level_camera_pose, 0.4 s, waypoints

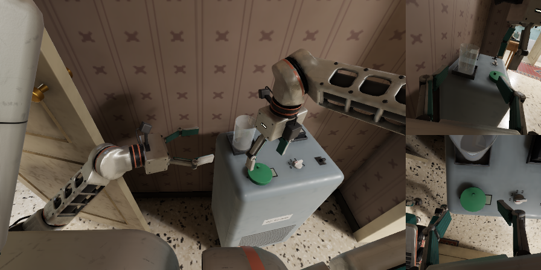R 185 464 361, 0 100 0, 88 -1 47, 104. L -3 465 414, 91 16 37, 38 2 -93, 109. Camera 1280, 0 72 70, 100 0 0
R546616340500600500588499547104 L499616353591516537538502407109

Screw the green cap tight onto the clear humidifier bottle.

R546616340500600501507499600104 L507618361590518539540501408109
